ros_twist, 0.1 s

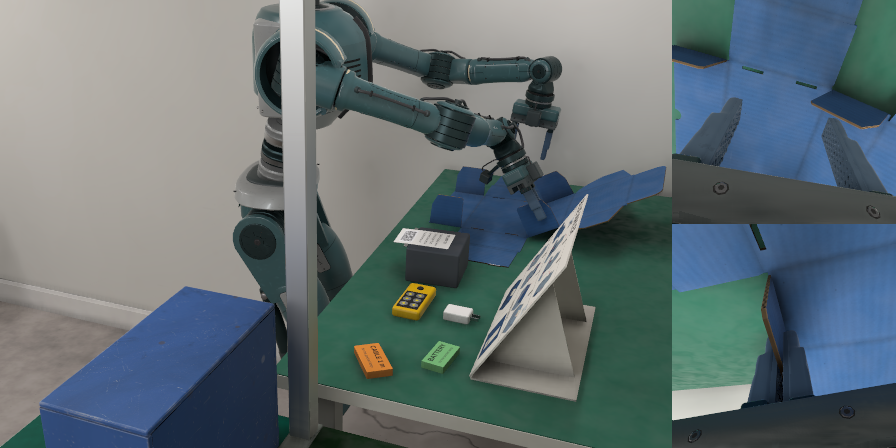R 557 14 62, 52 -26 -81, 29 95 -11, 2. L 531 250 138, -11 3 -99, 97 -21 -12, 70. Base. Camera 382 -1747 753, -15 91 -39, 99 17 0

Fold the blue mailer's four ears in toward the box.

right_twist: {linear: {x: -0.051, y: 0.008, z: 0.015}, angular: {x: -0.20, y: -0.84, z: 0.03}}
right_gripper: {position: 0.000}
left_twist: {linear: {x: -0.002, y: 0.000, z: -0.010}, angular: {x: 0.00, y: 0.00, z: 0.00}}
left_gripper: {position: 0.070}
cmd_vel: {linear: {x: 0.000, y: 0.000}, angular: {z: 0.00}}
